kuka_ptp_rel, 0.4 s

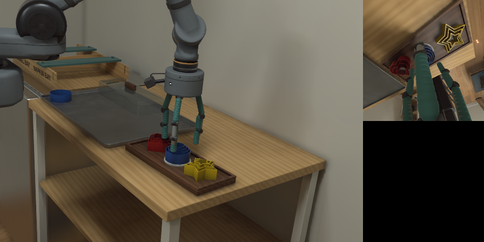R joints 29 -8 43 112 -7 30 -39, 523 -195 925, -1 1 -100, 17 -99 -1, 87. Torso joints 853. Camera -185 -1093 1397, 59 74 -34, 80 -60 8

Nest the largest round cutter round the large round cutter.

PTP_REL {A1 -3.77, A2 -7.08, A3 -6.88, A4 8.07, A5 0.39, A6 -1.38, A7 11.23}
